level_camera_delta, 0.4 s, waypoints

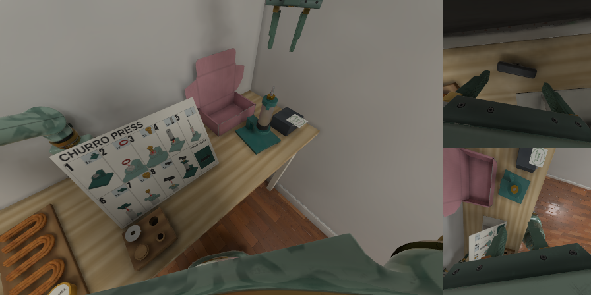R 156 132 448, 0 100 0, 92 0 -39, 45. L -501 491 317, 0 100 -1, 94 0 35, 110. Base. Camera 1369, 0 78 62, 100 0 0

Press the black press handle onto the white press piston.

R500500500 L497513505500500500500 B500500500
